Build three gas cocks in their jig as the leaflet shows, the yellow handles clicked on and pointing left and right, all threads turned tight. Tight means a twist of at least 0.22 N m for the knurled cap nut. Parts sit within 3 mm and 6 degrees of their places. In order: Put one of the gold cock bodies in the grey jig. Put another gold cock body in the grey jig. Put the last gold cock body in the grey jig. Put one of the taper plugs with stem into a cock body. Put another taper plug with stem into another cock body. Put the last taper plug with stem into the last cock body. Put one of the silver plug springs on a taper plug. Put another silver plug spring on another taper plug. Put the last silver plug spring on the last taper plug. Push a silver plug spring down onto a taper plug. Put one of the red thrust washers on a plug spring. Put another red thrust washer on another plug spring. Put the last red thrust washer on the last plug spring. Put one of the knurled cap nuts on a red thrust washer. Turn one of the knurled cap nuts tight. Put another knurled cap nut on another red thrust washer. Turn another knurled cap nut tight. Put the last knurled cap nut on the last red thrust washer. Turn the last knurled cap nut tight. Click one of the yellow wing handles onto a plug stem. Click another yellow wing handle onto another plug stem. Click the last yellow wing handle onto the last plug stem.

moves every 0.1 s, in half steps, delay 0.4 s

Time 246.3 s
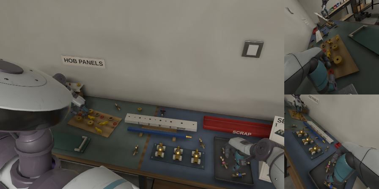C536 R597720416492599509482490598028t521524653i522591655m509554593e600622284 L397741526500600500403500524016t524467633i526417635m509446592e319651447

L499500502
L500500504i499500501
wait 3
Lt500497500i500504500
Lt500495500i500505500
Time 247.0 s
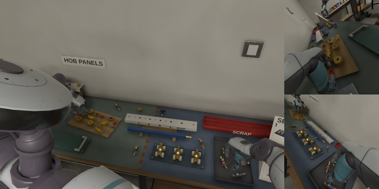C536 R597720416492599509482490598028t521524653i522591655m509554593e600622284 L397741526500600500403500524016t524467633i526416635m509446592e319651447

Li501506500
Li501505500
Li501505500
Lt500499500i500505500
Lt500498500i500505500
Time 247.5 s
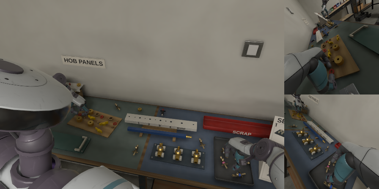C536 R597720416492599509482490598028t521524653i522591655m509554593e600622284 L397741526500600500403500524011t524464633i526420636m509446592e319651448

Lt500501500i500501500
Lt501498498i501503498m500500499
Lm500500497
L500502500t501495498i501504498m500500496
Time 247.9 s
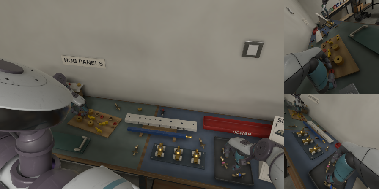C536 R597720416492599509482490598028t521524653i522591655m509554593e600622284 L397741526500600500403500524007t524462634i527425636m509446592e319651448

Lt500494498i500505498m500500496
Lm500500496
Lt500493498i501506498m500500496
hold
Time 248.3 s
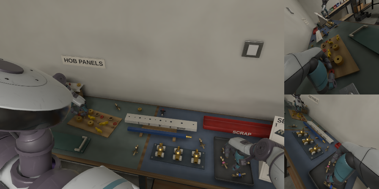C536 R597720416492599509482490598028t521524653i522591655m509554593e600622284 L397741526500600500403500524007t525463633i527426635m509446590e319651448

L500500500m500500496
L500496500t500492497i501507497m500500496
L500490500t500493497
L500484500t500495498i501505498m500499497
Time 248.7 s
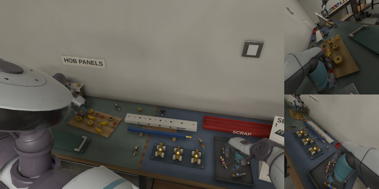C536 R597720416492599509482490598028t521524653i522591655m509554593e600622284 L397741526500600500403500524007t524462633i527426635m509446585e319651448

L500470500
L500452500
L502426501
L505400498
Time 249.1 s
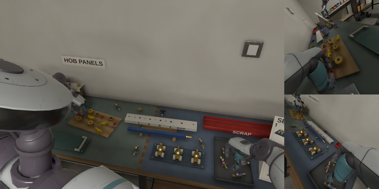C536 R597720417492599509482490598028t521524653i522591655m509554593e600622284 L397740526500600500403500524006t524462634i527426636m509446581e319651447

L523396486
L552418467500496500500
L581450451500494500500t501494498i501506497
L597478443498492499500m500500499e503494503
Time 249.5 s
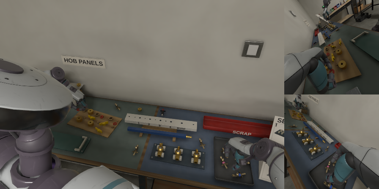C536 R597720417492599509482490598028t521524653i522591655m509554593e600622284 L398728526500600500403500524007t524462634i527426636m509445580e317647447

L603496438498492499500t501493497
L606500437499492497500t500492497i501508496
L604500437501492498500
L604498437501492498500t501491496i502509495
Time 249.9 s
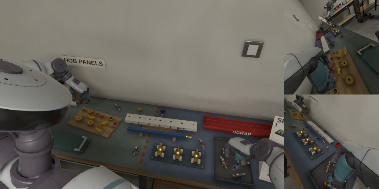C536 R597720416492599509482490598028t521524653i522591655m509554593e600622284 L409713519499600501402499521007t524462634i527426636m509445580e314641445

L604498437501492498500e530518521
L604500437501492498500
L604500437499492497500
L604498437499492497500
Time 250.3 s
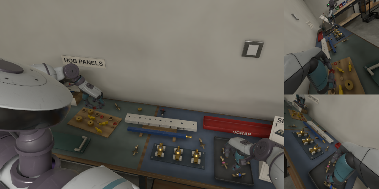C536 R597720417492599509482490598028t521524653i522591655m509554593e600622284 L431713506499600500401499515007t524462634i527426636m509445579e317644448

L602500436500490500500
L604500437500490500500e561530529
L604498437501492498500e568532528
L604498437501492498500e573532528
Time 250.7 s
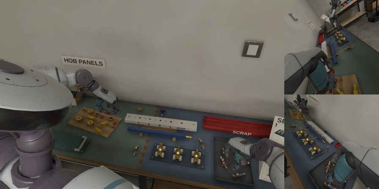C536 R597720416492599509482490598028t521524653i522591655m509554593e600622284 L453713493500600500400500509007t525462634i527426636m509445579e325649453

L604500437501492498500
L604500437501492498500
L604500437501492498500
L604498437500492500500
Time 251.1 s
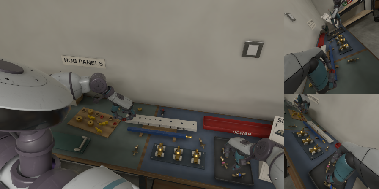C536 R597720416492599509482490598028t521524653i522591655m509554593e600622284 L475713480500600500400500503007t525462634i527426636m509445579e338655459

L602504436500492500500e600534515
L601512438501492498500e600534509
L584524448501494498500e582534499
L553538466501496498500e552534493
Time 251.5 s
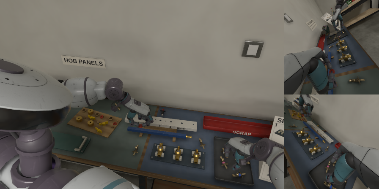C536 R597720417492599509482490598028t521524653i522591655m509554593e600622284 L497713467500600500400500497007t525462634i527426636m509445579e356664464

L524542484
L507534494
L500514500
L499508502
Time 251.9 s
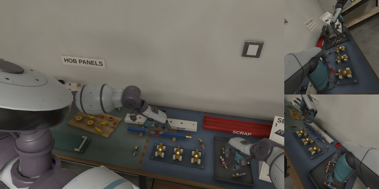C536 R597720416492599509482490598028t521524653i522591655m509554593e600622284 L516716456500600500400500492007t525462634i527426636m509445579e376671466

hold
hold
hold
hold
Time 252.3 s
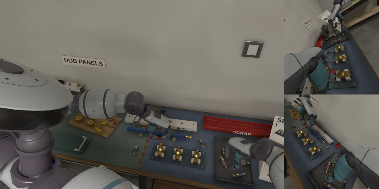C536 R597719417493599509482490598028t521524653i522591655m509554593e600622284 L518722454500600500400500491007t525462634i527426636m509445579e379675465

L500502489
L502504479
L504508476
L502508479
L501506487
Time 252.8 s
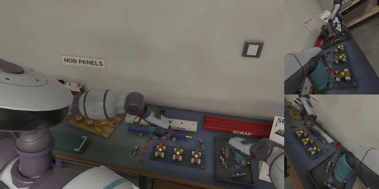C536 R597720416492599509482490598028t521524653i522591655m509554593e600622284 L518722454500600500400500491007t525462634i527426636m509445579e379675465

hold
hold
hold
hold
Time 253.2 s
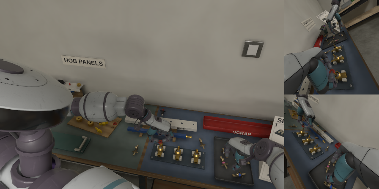C536 R597720416492599509482490598028t521524653i522591655m509554593e600622284 L518724450500600500400500491007t525462634i527426636m509445579e380677464

L502502501
hold
L502506501
L500508500
L500512500
L500512500
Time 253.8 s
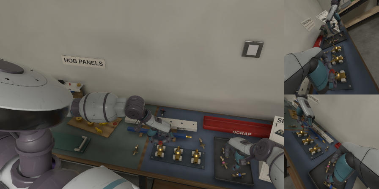C536 R597720416492599509482490598028t521524653i522591655m509554593e600622284 L519724450500600500400500491007t525462634i527426636m509445579e380677464

L501512498
L501512498t500492496i501508496
L500512500t499494498i500505498
L500512500t499495498
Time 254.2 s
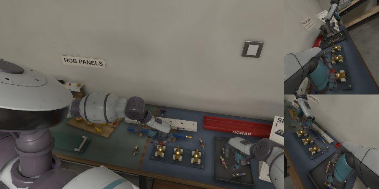C536 R597720416492599509482490598028t521524653i522591655m509554593e600622284 L519725450500600500400500491007t525462634i527426636m509445579e380678463

L500512500
L501512498m500500501
L500512500
L500512500
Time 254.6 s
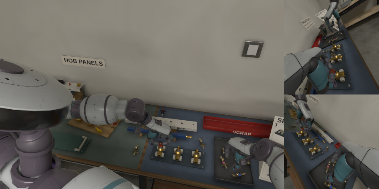C536 R597720416492599509482490598028t521524653i522591655m509554593e600622284 L519728450500600500400500491007t524462634i527426636m509445579e380679463

L500510500
L500500500
Lt501494498i501506498
Lm500500499
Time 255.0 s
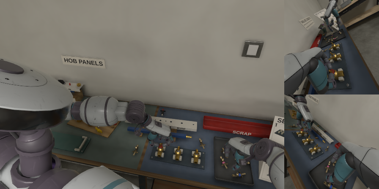C536 R597720416492599509482490598028t521524653i522591655m509554593e600622284 L519731450500600500400500491007t523462634i527426636m509445579e380680462

hold
Lt501494497
hold
Lt501495498i501504498
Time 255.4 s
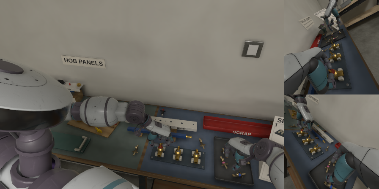C536 R597720416492599509482490598028t521524653i522591655m509554593e600622284 L519731450500600500400500491007t523462634i527426636m509445580e380680462

Lt500498499i500502499
Lt500501500i500499500
hold
L500500500t500502500
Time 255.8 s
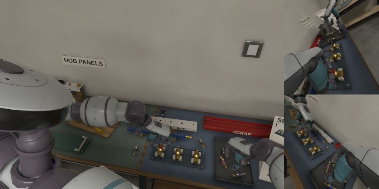C536 R597720416492599509482490598028t521524653i522591655m509554593e600622284 L519731450500600500400500491007t523462634i527426636m509445579e380680462

Li500498500
Lt500503500i499494500m500501505
Lt501506500i499492499m500500507
Lt501505500i499492499m500500507
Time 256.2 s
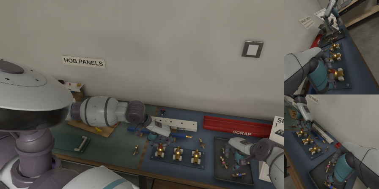C536 R597720416492599509482490598028t521524653i522591655m509554593e600622284 L519731450500600500400500491007t523463634i527426636m509445579e380680462

Lt501502500m499500508
Lt500499500i500498500m499500507
Lm500501506
L500496500m500500503
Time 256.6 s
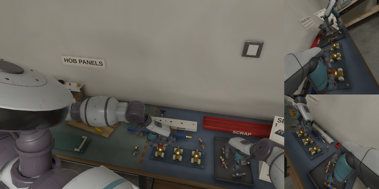C536 R597720416492599509482490598028t521524653i522591655m509554593e600622284 L519731450500600500400500491013t523466633i526421636m509445583e380680462

L500476500
L499448502
L487422512500504500500
L469412524499510502500
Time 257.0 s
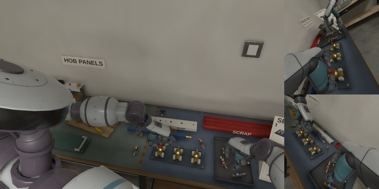C536 R597720416492599509482490598028t521524653i522591655m509554593e600622284 L519731450500600500400500491017t524468633i526416635m508445592e380680462

L444432548499516502500
L421466567499524502500
L405494578499528502500
L405498580500528500500e414458495
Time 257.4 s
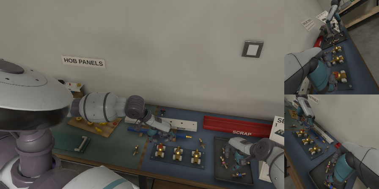C536 R597720416492599509482490598028t521524653i522591655m509554593e600622284 L518721450500600500400500492017t524467633i526416635m508446593e379676464

L405502580497528501500e423462492
L407502579497528501500e435468491
L407502579499528502500
L406500581499528502500
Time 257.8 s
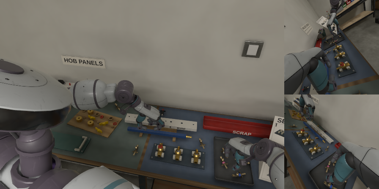C536 R597720416492599509482490598028t521524653i522591655m509554593e600622284 L503712462500600501400500508017t524467633i526416635m508446593e366667466

L406502581499530502500
L405504578499530502500
L408510577499528502500
L411522574499526502500e484490496
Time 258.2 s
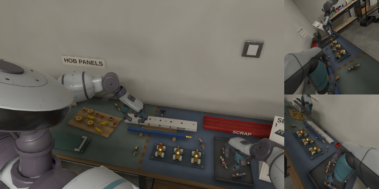C536 R597720416492599509482490598028t521524653i522591655m509554593e600622284 L484712478500600501404500528017t524467633i526416635m508446593e351660464

L434558555500520504500e497504497
L460588535500512504500e506522496
L481598514e513532495
L493578506e510526496
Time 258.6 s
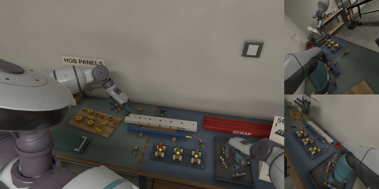C536 R597720416492599509482490598028t521524653i522591655m509554593e600622284 L464712494501600500412501547017t524467633i526416635m508446593e343657461

L499546502502502501500
L499528497
L500510500
hold
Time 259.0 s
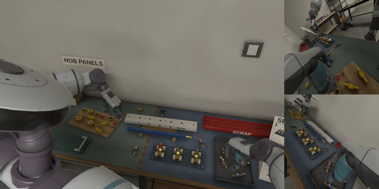C536 R597720416492599509482490598028t521524653i522591655m509554593e600623284 L454727502500600499417500556017t524467633i526416635m508446593e344661460

L500502500
hold
L500502500500498500500
L500504500500494500500
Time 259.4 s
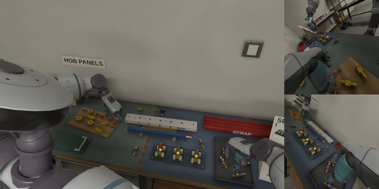C536 R597720416492599509482490598028t521524653i522591655m509554593e600622284 L454734502499600500417500556017t524467633i526416635m508446593e345663460

L499508502500492500500
L500510504501490498500
L500512506501488498500
L500512504
L499510502500496500500
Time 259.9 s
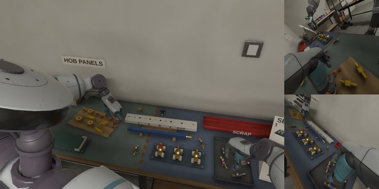C536 R597720416492599509482490598028t521524653i522591655m509554593e600622284 L454734503499600500416499555017t524467633i526416635m508446593e345663460

L500512500
L500512500
L501512498
L501512498
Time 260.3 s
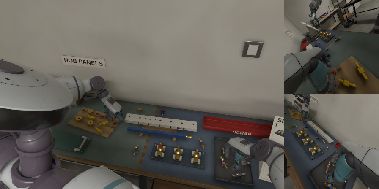C536 R597720416492599509482490598028t521524653i522591655m509554593e600622284 L454737503500600500413500549017t524467633i526416635m508446593e344664459

L500512500
L500512500
L500512500
L500512500
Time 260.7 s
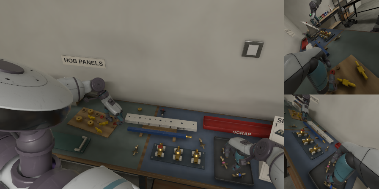C536 R597720416492599509482490598028t521524653i522591655m509554593e600622284 L454739503500600500413500548017t524467633i526416635m508446593e344665458

L500498500
hold
L501496503
hold
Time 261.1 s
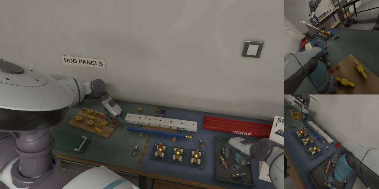C536 R597720416492599509482490598028t521524653i522591655m509554593e600622284 L454741503500600500412500548016t524467633i526416635m508446593e344666458

hold
hold
L503500503
hold
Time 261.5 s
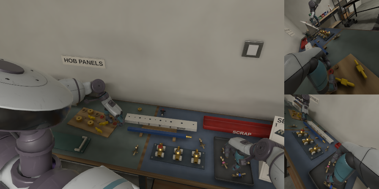C536 R597720417492599509482490598028t521524653i522591655m509554593e600622284 L454741503500600500413500548016t524467633i526416635m508446593e344666458

L503500503
hold
hold
hold
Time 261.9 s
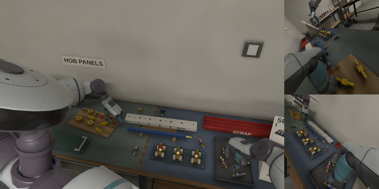C536 R597720416492599509482490598028t521524653i522591655m509554593e600622284 L454741503500600500413500548016t524467633i526416635m508446593e344666458

Lt499497500i500503500
Lt499496500i500505500
Lt499496500
Lt499497500i500505500
Li501505500
Lt500498500i501505500
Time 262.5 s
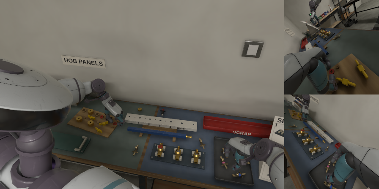C536 R597720416492599509482490598028t521524653i522591655m509554593e600622284 L455741504500600500412500548015t525466633i526417635m508446593e345666458

Lt500498500i501505500
Lt500497500i501505500
Lt500499500i500502500
Lt500498498i500502498m500500499
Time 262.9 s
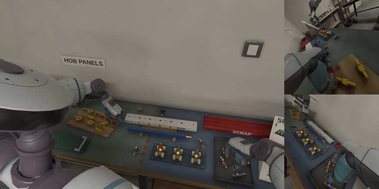C536 R597720416492599509482490598028t521524653i522591655m509554593e600622284 L455741504500600500412500548008t524463634i526424635m508446593e345666458

Lt500495497i500505497m500501496
L500502500t500496497i500504497
L500502500t500495498i501504498m500500496
Lm500500496
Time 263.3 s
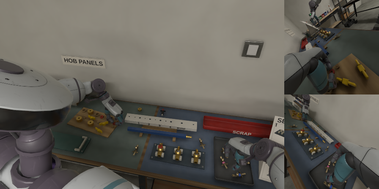C536 R597720416492599509482490598028t521524653i522591655m509554593e600622284 L455741504500600500413500548006t525462634i527426636m508446593e345666458

Li501504499m500500496
Lm500500496
L500502500
Lt500494498i500505498m500500496
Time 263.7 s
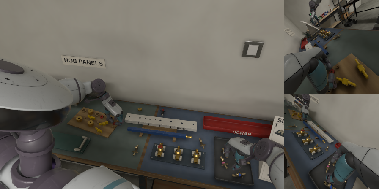C536 R597720416492599509482490598028t521524653i522591655m509554593e600622284 L455741504500600500413500548006t524463633i527426635m508446588e345666458

Li501506498
Lt501492497i501507497m500500496
Lm500499497
Lt501491496i501508496
